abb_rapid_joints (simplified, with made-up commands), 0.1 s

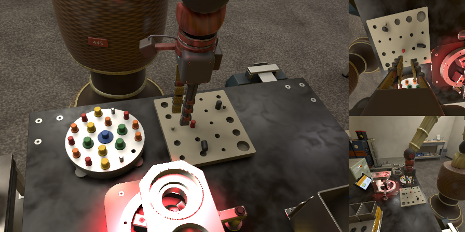R joints -31 19 37 90 0 34 -72, 509 282 82, 0 0 -100, 97 22 0, 24. Torso joints 143. Base. Camera 920 265 547, -65 0 -76, -10 99 8
MoveAbsJ [-30.5,18.7,36.9,89.6,-0.4,34.4,-72.0], v10, fine, tool0;
g_MoveTo 23.7;
Set_torso [143.3];
Set_base [0.0,0.0,0.0];

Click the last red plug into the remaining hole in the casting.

MoveAbsJ [-31.8,19.0,36.8,89.3,-0.1,34.7,-80.9], v80, fine, tool0;
